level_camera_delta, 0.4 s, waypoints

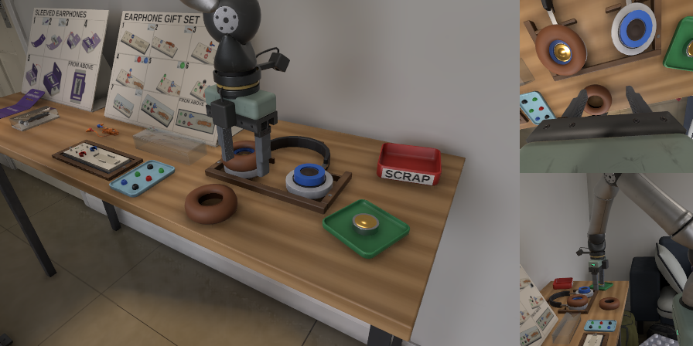R -41 288 508, 0 100 0, 74 0 -67, 72. Camera 374, -3 53 85, 100 6 0

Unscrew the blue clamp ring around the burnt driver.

R596505527500554500500
